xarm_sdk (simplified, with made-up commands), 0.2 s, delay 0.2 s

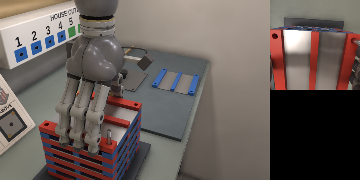R 547 239 161, -1 3 -100, -25 97 3, 152, tips 0 -94 175, 30 85 178, 0 85 177, -30 84 178. Base. Camera 270 530 462, 47 -72 -51, -82 -57 4
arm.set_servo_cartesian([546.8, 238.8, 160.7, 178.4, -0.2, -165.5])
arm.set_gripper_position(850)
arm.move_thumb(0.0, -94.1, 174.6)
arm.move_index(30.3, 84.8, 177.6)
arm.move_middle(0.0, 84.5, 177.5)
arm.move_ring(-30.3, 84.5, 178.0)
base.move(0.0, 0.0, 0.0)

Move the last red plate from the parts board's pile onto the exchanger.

arm.set_servo_cartesian([546.3, 238.5, 158.5, 178.4, 0.0, -165.5])
arm.move_thumb(0.0, -103.2, 169.3)
arm.move_index(30.3, 95.4, 174.8)
arm.move_middle(0.0, 95.1, 174.7)
arm.move_ring(-30.3, 95.0, 175.0)
